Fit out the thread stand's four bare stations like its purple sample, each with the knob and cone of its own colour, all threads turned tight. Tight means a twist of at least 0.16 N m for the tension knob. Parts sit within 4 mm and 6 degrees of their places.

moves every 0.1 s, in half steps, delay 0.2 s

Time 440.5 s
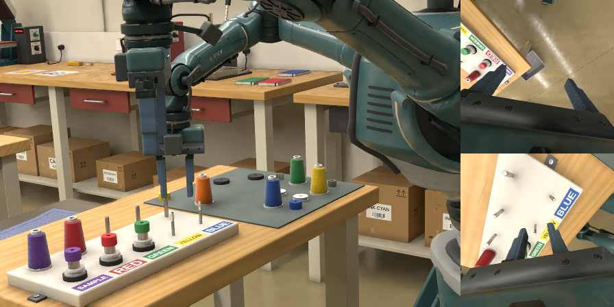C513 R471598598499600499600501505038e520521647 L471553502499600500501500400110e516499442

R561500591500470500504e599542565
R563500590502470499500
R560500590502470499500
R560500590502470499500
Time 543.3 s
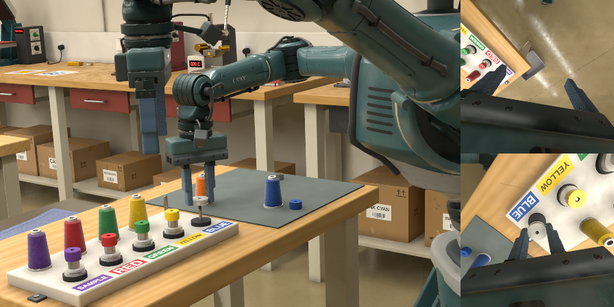C513 R480605606501600500407500463032e532544659 L471553502499600500501500400110e517499442

R500532500
R500528500
R500520500
R500512500
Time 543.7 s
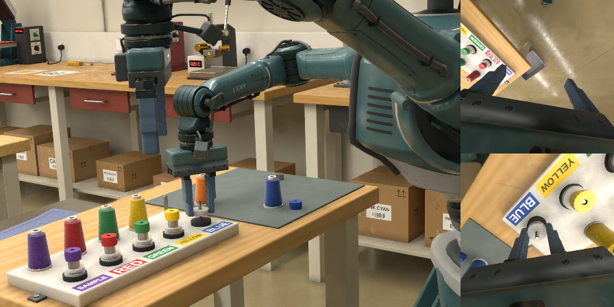C513 R480611606501600500407501463032e532546659 L471553502499600500501500400110e517499442

R501506502500500500510
hold
R500500500
hold
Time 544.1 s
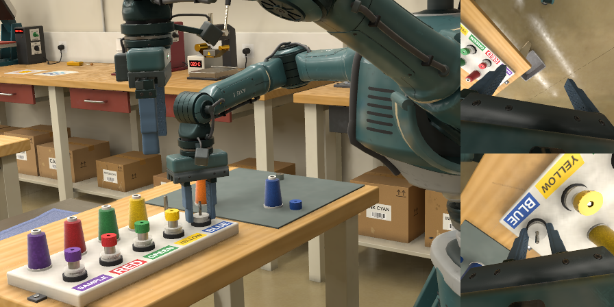C513 R480613606501600500407501463039e531547659 L471553502499600500501500400110e517499442

hold
hold
R500482500
R502464503
R507438516
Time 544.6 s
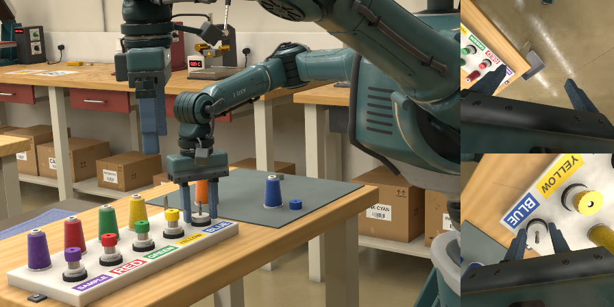C513 R480613606501600500407501463042e531547659 L471553502499600500501500400110e517499442

R515426533501500502497
R529444560
R540476583
R547496598
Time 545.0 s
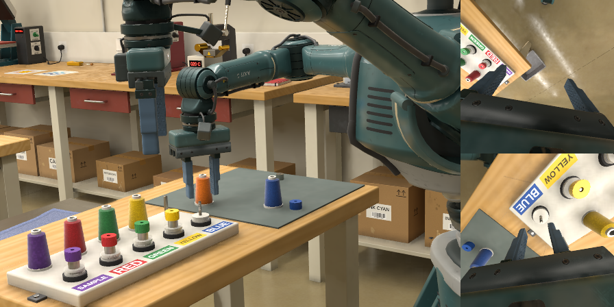C513 R482600610499600500407499463039e535544661 L471553502499600500501500400110e517499442

R548500600501500497497
R548500600
R546500601
R547500602
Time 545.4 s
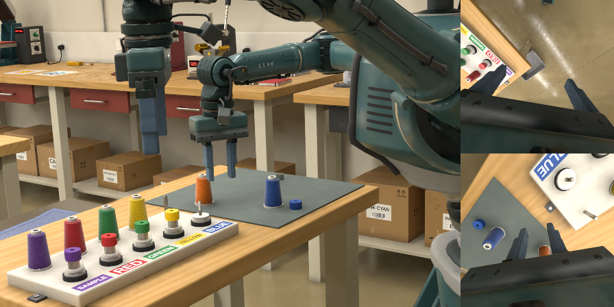C513 R492599630500600500407500463036e554542668 L471553502499600500501500400110e517499442

R546500601500500500495
R548502600e577496501
R548502600e571500498
R548500600e560500495
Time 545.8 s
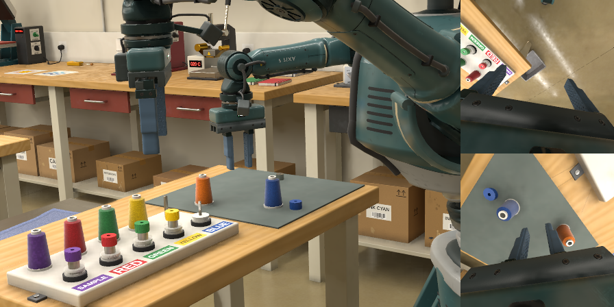C513 R502599651500600499407500463031e572540670 L471553502499600500501500400110e517499442

R545498599500502500497e551500493
R546500601
R546502601
R546506601
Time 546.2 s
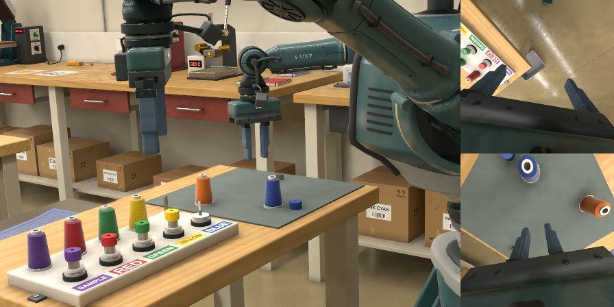C513 R512599672500600499407499463028e585540669 L471553502499600500501500400110e517499442

R546514596
R540536588e509504499
R534554573e503508501
R521552548
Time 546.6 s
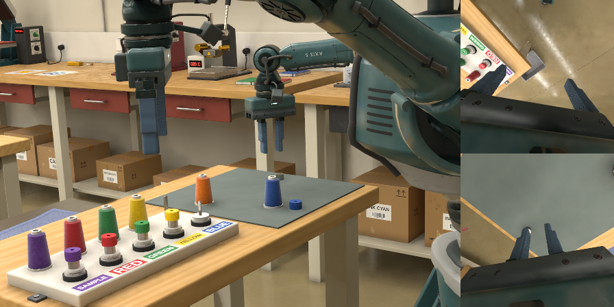C513 R522601692500600499407499464028e591539667 L471553502499600500501500400110e517499442

R512536523
R502518508
hold
hold
